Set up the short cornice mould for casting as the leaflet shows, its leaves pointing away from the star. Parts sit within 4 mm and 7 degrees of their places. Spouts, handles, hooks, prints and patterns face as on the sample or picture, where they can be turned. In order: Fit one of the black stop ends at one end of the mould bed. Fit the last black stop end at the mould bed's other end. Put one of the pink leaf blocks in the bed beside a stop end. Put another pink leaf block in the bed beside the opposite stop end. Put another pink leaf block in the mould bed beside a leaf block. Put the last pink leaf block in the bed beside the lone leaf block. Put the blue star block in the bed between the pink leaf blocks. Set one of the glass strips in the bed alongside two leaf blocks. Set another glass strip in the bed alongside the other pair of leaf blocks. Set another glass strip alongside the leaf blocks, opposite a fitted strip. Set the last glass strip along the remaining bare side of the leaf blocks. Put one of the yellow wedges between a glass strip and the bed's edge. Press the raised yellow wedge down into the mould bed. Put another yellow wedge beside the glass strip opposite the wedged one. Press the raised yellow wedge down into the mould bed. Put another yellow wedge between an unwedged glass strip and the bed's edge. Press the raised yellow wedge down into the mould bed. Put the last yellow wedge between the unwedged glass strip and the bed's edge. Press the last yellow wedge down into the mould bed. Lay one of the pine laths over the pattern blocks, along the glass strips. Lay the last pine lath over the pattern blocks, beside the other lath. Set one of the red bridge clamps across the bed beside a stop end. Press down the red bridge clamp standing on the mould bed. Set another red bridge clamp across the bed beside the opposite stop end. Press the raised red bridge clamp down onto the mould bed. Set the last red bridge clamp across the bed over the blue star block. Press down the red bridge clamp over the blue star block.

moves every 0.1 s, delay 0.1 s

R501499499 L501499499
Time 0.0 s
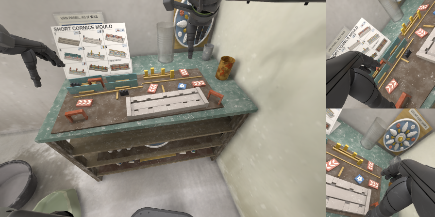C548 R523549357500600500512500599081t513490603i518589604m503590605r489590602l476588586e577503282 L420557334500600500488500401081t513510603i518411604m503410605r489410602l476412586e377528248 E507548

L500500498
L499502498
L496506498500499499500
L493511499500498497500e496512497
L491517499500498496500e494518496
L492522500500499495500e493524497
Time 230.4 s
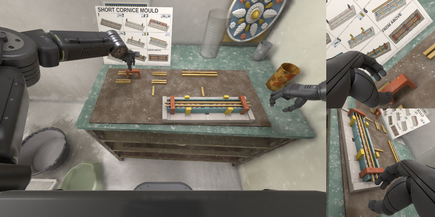C556 R608604320500600500430500571029t512518605i520560605m505560605r492534555l482534549e630555231 L461615392500600500496500400029t512482604i520440605m505440605r492466556l482468550e422544308 E500556

L499507498
L499514498
L499519499
L499518499
L499512499
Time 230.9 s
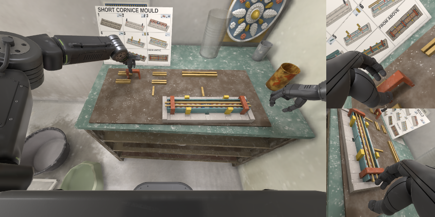C556 R608604320500600500430500571029t512518605i520560605m505560605r492534555l482534549e630555231 L461620392500600500496500400029t512482604i520440605m505440605r492466556l482468550e422546308 E500556

hold
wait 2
Lt500498500i500502500m500502500
Lt500496500i500504500m500504500
Lm500504500
Lt500496500i500504500m500504500
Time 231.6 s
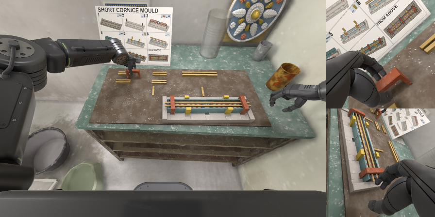C556 R608604320500600500430500571029t512518605i520560605m505560605r492534555l482534549e630555231 L461622391500600500496500400028t512481604i520441605m505441605r492466556l482468550e423548309 E500556

Lt500497500i500504500m500504500
Lt500497500i500504500m500504500
Lt500497500i500504500m500504500
Lt500497500i500504500m500504500
Lt500502500i500505500m500499500
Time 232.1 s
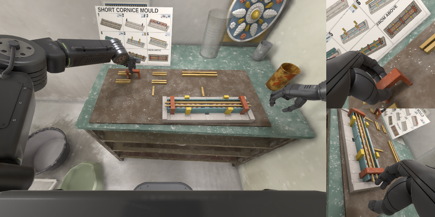C556 R608604320500600500430500571029t512518605i520560605m505560605r492534555l482534549e630555231 L461622391500600500496500400016t513476604i520447605m505447605r492466556l482468550e423548309 E500556

Lt500496499i499501499m500501499
Lt501488497i499504499m500505498r500500498l500500498
Lt502480493i498506497m500509496
L500497499i498508497r500500497l501500498
L500487499t502482494i498509497m499510496l501500498e501492500
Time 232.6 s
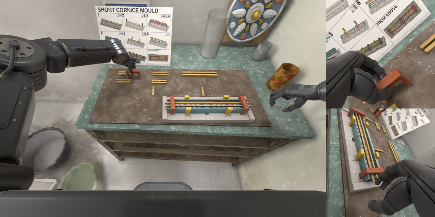C556 R608604320500600500430500571029t512518605i520560605m505560605r492534555l482534549e630555231 L461622391500600500496500400013t512474604i520448605m506448605r492466554l482468549e423548309 E500556

L500474499i499510497r500500498e499482498
L504458496501502500500r500500498l500500498
L510449492501506500500i499509497r500500498l500500498
L523456483500512500500
L536470477499518500500r500500498l500499498
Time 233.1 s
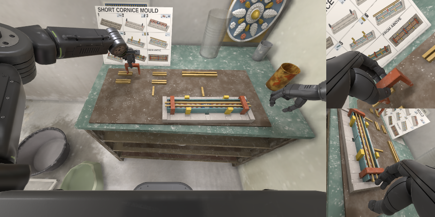C556 R608604320500600500430500571029t512518605i520560605m505560605r492534555l482534549e630555231 L462610391500600501493501400013t513474604i520449605m505449605r492467551l483467546e421540307 E500556

L543485472499521500500
L546494471500523500500e504494500
L546498470500524499500m500509496r500499498l500499499e507496502
L546499470500524499500
L547499470499523499500
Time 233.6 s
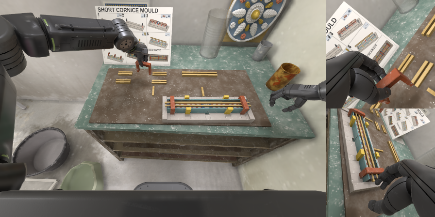C556 R608604320500600500430500571029t512518605i520560605m505560605r492534555l482534549e630555231 L480602380499600501463500407013t513474604i520449605m505449605r492466549l482466544e421535306 E500556

L547499470499523500500
L546500470500523500500r499499499l500499499
L546499470500523500500e517504506
L546499470500523499500e519506507
L546499470500523499500e521507507
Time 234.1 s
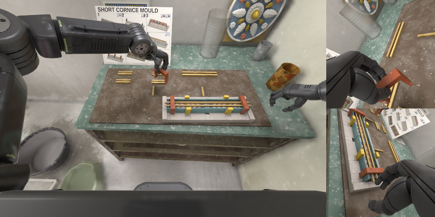C556 R608604320500600500430500571029t512518605i520560605m505560605r492534555l482534549e630555231 L501602367499600501433500426013t513474604i520449605m506449605r492465547l482465543e426536308 E500556

L546499470500524499500e523508507
L546499470500524500500
L546498470499523500500
L546499470499523500500
L546499471500523499500
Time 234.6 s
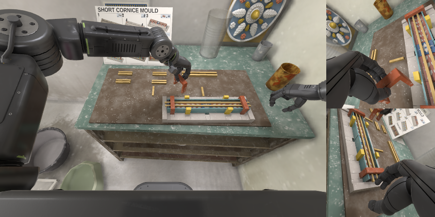C556 R608604320500600500430500571029t512518605i520560605m505560605r492534555l482534549e630555231 L520602355499600501413500451013t513474604i520449605m506449605r491465547l482465543e437539311 E500556

L546500470500523499500
L545501470500523499500
L544502471500522499500e540516501
L537507476500519500500
L527510482500514500500
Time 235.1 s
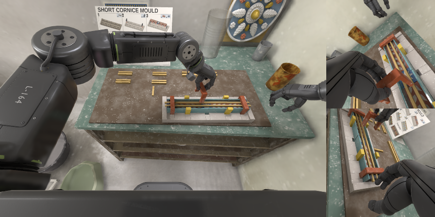C556 R608604320500600500430500571029t512518605i520560605m505560605r492534555l482534549e630555231 L541602342500600500401500485013t513474604i520449605m506449605r491465547l482465543e451547313 E500556

L514508489
L505504495500503499500
hold
hold
hold
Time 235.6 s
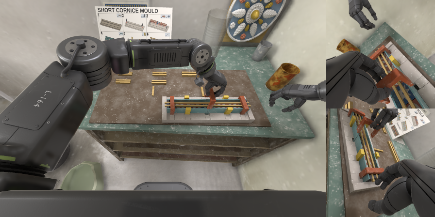C556 R608604320500600500430500571029t512518605i520560605m505560605r492534555l482534549e630555231 L550605337500600500400500501013t513474604i520449605m506449605r491465547l482465543e458551312 E500556

L500503499501500499500e501510500
L500506499501500498500e499514500
L500506499e498515499
L499504500e499512499
hold
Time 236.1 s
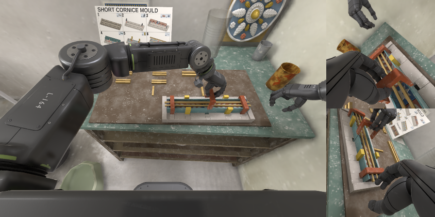C556 R608604320500600500430500571029t512518605i520560605m505560605r492534555l482534549e630555231 L550606337501600501400501501013t513474604i520449605m506449605r491465547l482465543e457554312 E500556

hold
hold
L499500498
L499501498e500507499
L499505498e502512499
L499509499e501515498
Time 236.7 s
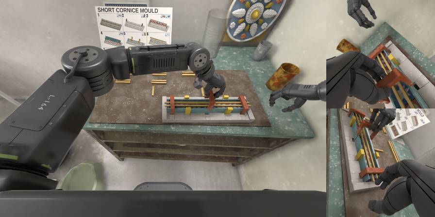C556 R608604320500600500430500571029t512518605i520560605m505560605r492534555l482534549e630555231 L550608337502600501400502501013t513474604i520449605m506449605r491465547l482465543e457556312 E500556

L500512499e503513498
L500513499e503510498
L499513498
L499512499
L499508499
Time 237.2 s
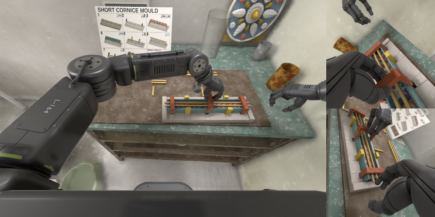C556 R608604320500600500430500571029t512518605i520560605m505560605r492534555l482534549e630555231 L551613337502600501400502501013t513474604i520449605m506449605r491465547l482465543e458561311 E500556

hold
hold
hold
L498501499
L498504499500500499500
L498508499
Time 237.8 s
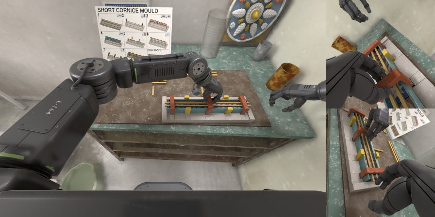C556 R608604320500600500430500571029t512518605i520560605m505560605r492534555l482534549e630555231 L550616337502600501400502501013t513474604i520449605m506449605r491465547l482465543e458563311 E500556

L499509499
L499507499
hold
hold
hold
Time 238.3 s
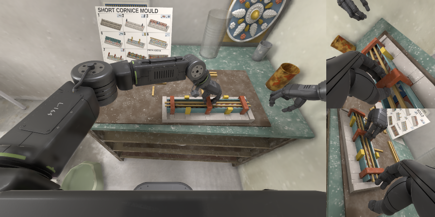C556 R608604320500600500430500571029t512518605i520560605m505560605r492534555l482534549e630555232 L550618337503600501400503501012t512474604i520449605m506449605r491465547l482465543e458565311 E500556

L499504499t501491498i500504499m499505498
Lt500499500i500500501m500501500
Lt500501500i500499500m500499500
Lt500501500i500498500m500498500
Lt500502499i500498499m500498499
L499498499t500502500i500497500m500497500
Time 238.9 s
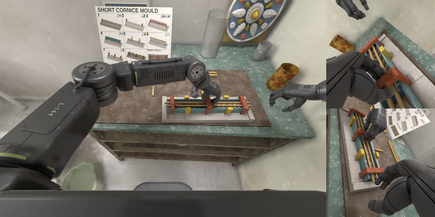C556 R608604320500600500430500571029t512518605i520560605m505560605r492534555l482534549e630555231 L550619337502600501400502501016t512476604i520448605m506448605r491465547l482465543e458565311 E500556

L499492499t500506500i500493500m500493500r500500502l500501503
L499486499t500504500r500501503
L499482499r500501506l501502505
L500483498l500501503
L504488498l500500502
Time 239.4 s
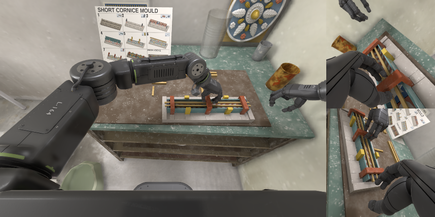C556 R608604320500600500430500571029t512518605i520560605m505560605r492534555l482534549e630555231 L550616337503600501400503501028t512481604i520441605m506441605r491466550l482466546e457563311 E500556

L509494498r500500502l500500501
L512499499r500500502l500500501
L512501499t501500501
L508506499l501500501
L503510499r500500501
